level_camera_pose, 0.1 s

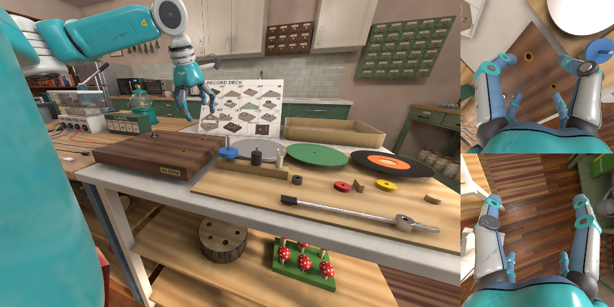R 530 12 -129, 43 87 24, 25 14 -96, 126, tips 0 -73 123, 72 0 123, 0 72 123, -72 0 123. L -101 60 484, 11 94 33, 95 0 -30, 85, tips 0 49 123, 49 0 123, 0 -49 123, -49 0 123. Base. Head 47 23. Camera 227, 0 39 92, 100 0 0
R632503218543587524525514404126t500500500i500500500m500500500r500500500 L475515371511594533595500470085t500500500i500500500m500500500r500500500 B500500500 E500500

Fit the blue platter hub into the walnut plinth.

L485513363509598518595497468085 E499500
